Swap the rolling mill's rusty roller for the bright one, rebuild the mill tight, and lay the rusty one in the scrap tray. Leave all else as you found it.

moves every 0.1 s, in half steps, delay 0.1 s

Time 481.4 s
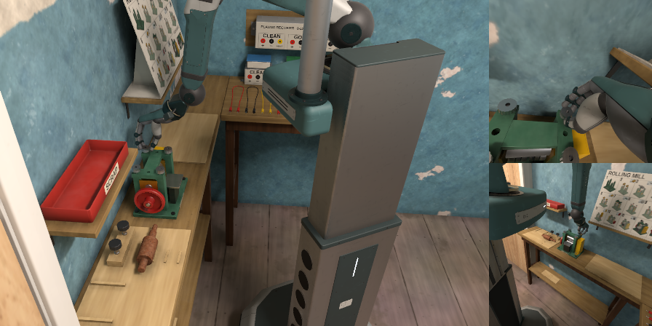C535 R429676523477594474414493551013t507533623i526561626m505562625e489545523

R503502503493508504500
R500502502499502502500
hold
hold
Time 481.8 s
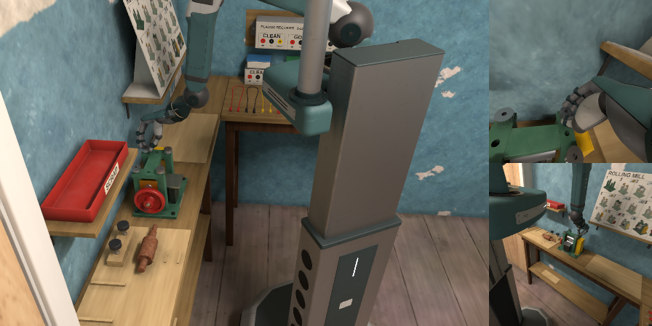C535 R429676524471591470418493557015t512532624i524562626m506561625e488546523

Rt507513496i498491497m500493497
Rt499500500i500499500m500499500
Rt500498500i500502500m500502500
R500502500t501496500i500504500m500504500
Rt502491500i500509499m500509499
Rt504490501i499508499m500509500
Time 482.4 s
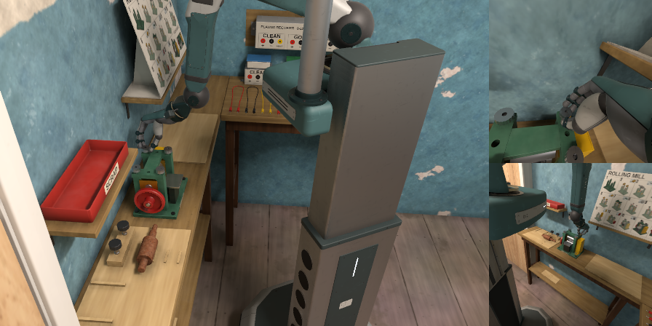C535 R429676524471591470419493558019t511530623i524565626m506564626e488546523

Rt504490501i500505499m500505500
R500502502500500500500t504493501i500501500
R500500500507492496500t503495501i500499500m500499500
R497498497522476488500
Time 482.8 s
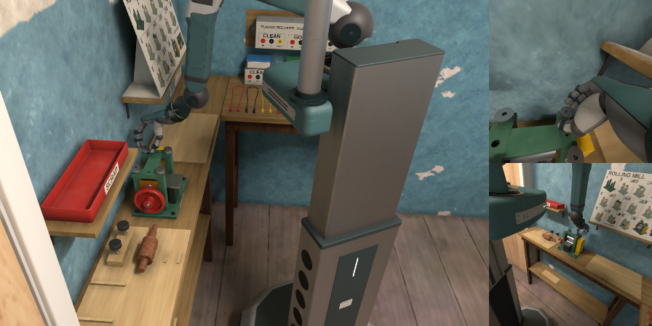C535 R429677524471591470419493558035t516522624i524572625m506571625e488546523

R495498495533462484500i500499500
R497498495539454482500t499500500
R497500495540452486500t497501500
R496500493541450492500t497502500
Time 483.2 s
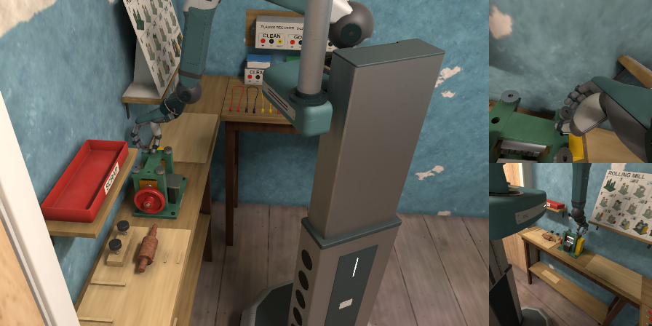C535 R429676524487598486406492533036t518519625i524571625m506570625e489543522

R500500492542448496500t497504500
R502502491543448500500
R502502493540452504500t498503500
R503504495539454509500t498502500
